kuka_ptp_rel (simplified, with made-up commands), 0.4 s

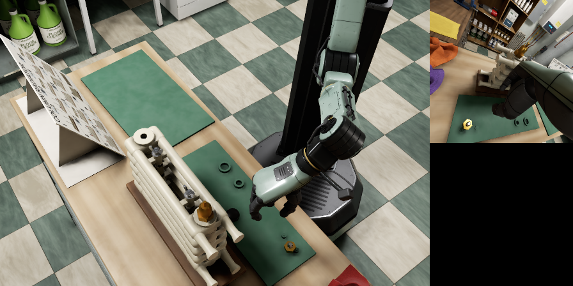R joints -10 27 89 -35 -97 60, 700 2 187, 4 0 -100, 51 -86 2, 25, tips 19 25 148, 20 87 150, 8 52 89, -13 48 79. Torso joints 792. Base. Camera 1227 77 1126, -56 -23 -79, -38 93 0

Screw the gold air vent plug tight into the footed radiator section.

PTP_REL {A1 -4.43, A2 -3.84, A3 -6.54, A4 1.19, A5 8.72, A6 2.56}
GRIP(25.4)
